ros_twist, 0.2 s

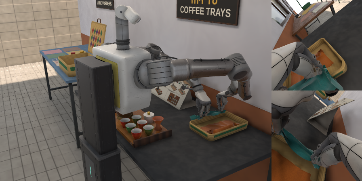R 717 -71 81, 1 0 -100, 11 99 0, 0, tips 18 46 135, 26 53 135, 7 55 136, -11 47 60. L 561 -51 81, 0 0 -100, 12 99 0, 0, tips 17 -41 135, 25 -54 135, 4 -51 134, -11 -47 60. Base. Camera -576 -1086 828, 50 79 -36, 83 -55 -4

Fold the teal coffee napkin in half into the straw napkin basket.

right_twist: {linear: {x: -0.009, y: -0.069, z: -0.017}, angular: {x: 0.00, y: 0.00, z: 0.00}}
right_gripper: {position: 0.000}
right_thumb: {thumb_x: 0.000, thumb_y: 0.000, thumb_z: 0.000}
right_index: {index_x: 0.000, index_y: 0.000, index_z: 0.000}
right_middle: {middle_x: 0.000, middle_y: 0.000, middle_z: 0.000}
right_ring: {ring_x: 0.000, ring_y: 0.000, ring_z: 0.000}
left_twist: {linear: {x: -0.012, y: -0.070, z: -0.018}, angular: {x: 0.00, y: 0.00, z: 0.00}}
left_gripper: {position: 0.000}
left_thumb: {thumb_x: 0.000, thumb_y: 0.000, thumb_z: 0.005}
left_index: {index_x: 0.000, index_y: 0.000, index_z: 0.000}
left_middle: {middle_x: 0.000, middle_y: 0.000, middle_z: 0.000}
left_ring: {ring_x: 0.000, ring_y: 0.000, ring_z: 0.000}
cmd_vel: {linear: {x: 0.000, y: 0.000}, angular: {z: 0.00}}
